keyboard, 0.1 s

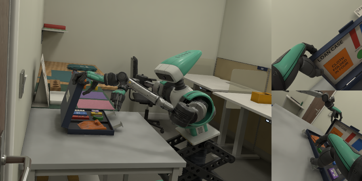R -54 465 1782, -10 88 -46, -21 -47 -86, 45, tips 15 17 124, 24 76 125, 6 77 125, -10 40 66, -21 39 60. L -242 303 1471, -67 74 4, 74 67 -5, 54, tips 15 -11 124, 23 -79 125, 6 -81 125, -10 -39 67, -21 -39 59. Base. Camera 541, 2 19 98, 99 -12 0

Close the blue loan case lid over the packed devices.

R> x1 L> d22 f8 w5 i1 j1 x2
